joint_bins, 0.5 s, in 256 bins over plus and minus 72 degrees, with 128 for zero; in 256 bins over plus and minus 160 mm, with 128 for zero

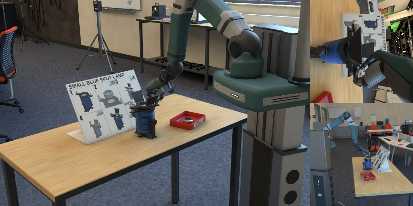R joints 71 48 122 -38 -48, 217 -504 175, -32 -45 -83, 82 -57 0, 14, tips 15 26 124, 15 67 125, 6 43 74. Torso joints 815. Base. Camera 846 1191 745, -33 -89 -31, -94 35 -2

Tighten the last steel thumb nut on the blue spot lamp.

132 125 119 155 176 0 129 140 125 130 116 124 128 128 126 128 128 128 128
